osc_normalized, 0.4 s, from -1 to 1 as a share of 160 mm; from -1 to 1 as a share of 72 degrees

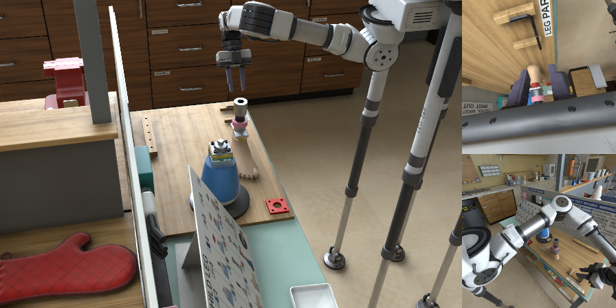R 587 -234 917, 1 64 -77, -100 1 -1, 30. Base. Camera 989 1281 1865, -20 -76 -62, -97 23 3

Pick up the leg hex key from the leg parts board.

[-0.002, -0.016, -0.194, 0.000, 0.000, 0.000, 0.45, 0.002, -0.002, 0.000]
